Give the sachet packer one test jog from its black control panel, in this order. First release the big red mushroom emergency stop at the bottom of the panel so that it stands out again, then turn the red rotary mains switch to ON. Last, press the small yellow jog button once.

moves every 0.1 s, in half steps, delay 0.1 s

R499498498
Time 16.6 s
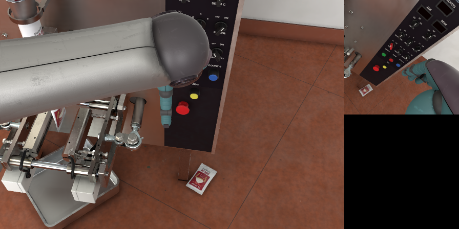C553 R500627361500600500515500599096t515488623i521606624m504606625r487607622l472604602e427554289

hold
Ri501500500r500489501l500498501
Ri502500500m501500500r500458494l502476507
Ri502500500m502500500r502437467l506446496
Rm502500500r503451448l507440468
Rl505463455
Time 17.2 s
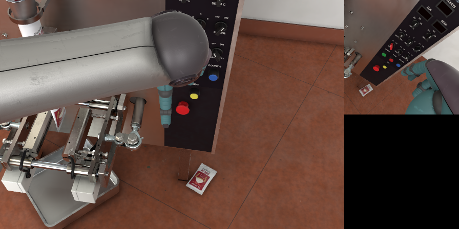C553 R500627361500600500515500599096t515488623i523605624m505606625r488561613l474575609e427554289

Rl501490465
Rl500500486
Rt500501500i500499500m500499500r500500495l500501494
R504514505505504506500t500512501i500485501m500488500
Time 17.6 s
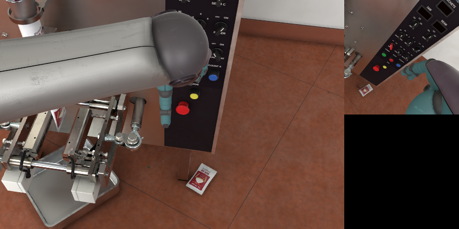C553 R500627361500600500515500599096t515488623i523606624m506606625r490540571l478538563e427554289

R506534515512512519500
R509552523519518528500t500514501i501487500m500488500
R509556526522522533500t500512500i501489500m500488500
R509556526522522533500t500512500i500495500m500488500
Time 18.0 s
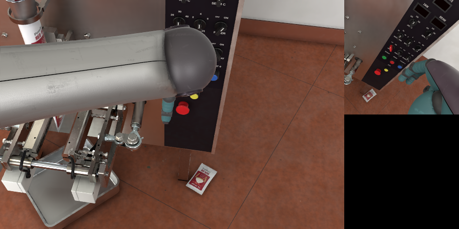C553 R501632364491599506521496598076t515501624i523590625m506594625r490540566l479539560e430555293

R507556527523522531500t500505500i500495500m500495500
R509558526523524531500t500504500i500497500m500495500
R509558526523526531500t500510499i500494500m500495499r500500499l500500499
R508558524521526532500t500501500i500499500m500499500r500501500l501500500
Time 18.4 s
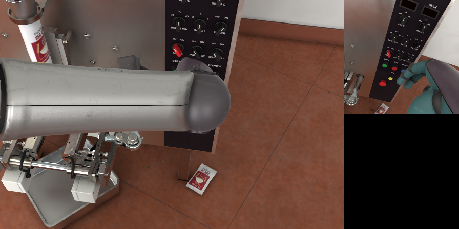C553 R501642370473594522536489593057t515511624i524582625m506584625r490540566l479539560e437558301

R506558525520526530500t501512499i499493500m500494499r500501498l500500499
R506560525520526530500t500497500i500501500m500501500r500500501l500500501
R505560526521528529500m500501500
R505560526520528527500r500500501
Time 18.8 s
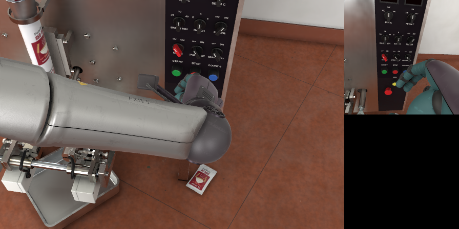C553 R502653375460583539553487584043t516519624i523577625m506578625r490541565l479539559e444563308

R505562526519530528500
R505564526519530528500
R504566529517532527500
R504566529516532525500
